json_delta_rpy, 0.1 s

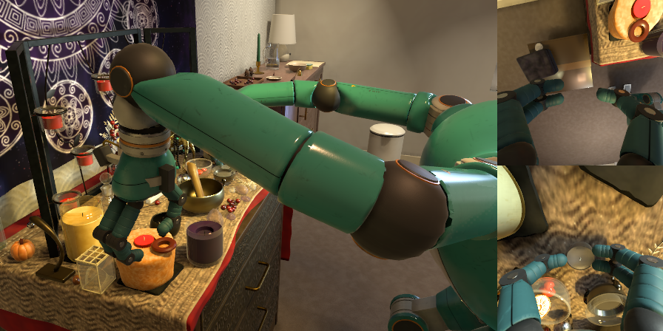R 720 -230 7, 0 -1 -100, -98 21 0, 33, tips 0 -26 129, 12 24 130, -12 24 130. L 559 473 202, 9 -3 -100, -22 -98 1, 43, tips 0 31 130, 12 -29 131, -12 -30 131. Camera 284 867 517, 29 -88 -39, -95 -32 1

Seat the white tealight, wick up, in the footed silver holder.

{"right": {"grip": 0.14, "thumb": {"thumb_x": 0.0, "thumb_y": 1.6, "thumb_z": -0.5}, "index": {"index_x": 0.0, "index_y": -2.2, "index_z": 0.7}, "middle": {"middle_x": 0.0, "middle_y": -2.2, "middle_z": 0.7}}}
